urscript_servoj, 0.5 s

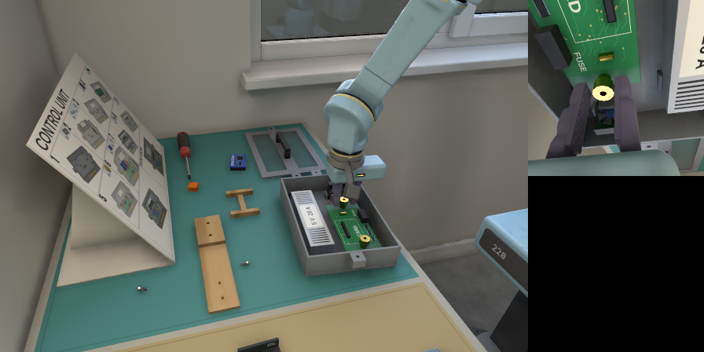R joints 18 37 -15 120 13 31 38, 443 -212 43, 0 1 -100, 100 -8 0, 24. Torso joints 514. Base. Camera 739 308 495, -21 -80 -57, -97 25 1
servoj([0.3095, 0.6375, -0.2590, 2.0870, 0.2282, 0.5331, 0.6671])
rq_move(169)
set_torso([0.514])
set_base([0.000, 0.000, 0.0000])

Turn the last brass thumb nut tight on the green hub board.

servoj([0.5014, 0.6084, 0.0120, 2.1181, -0.1336, 0.4857, -0.0458])
set_base([0.000, 0.000, -0.0002])
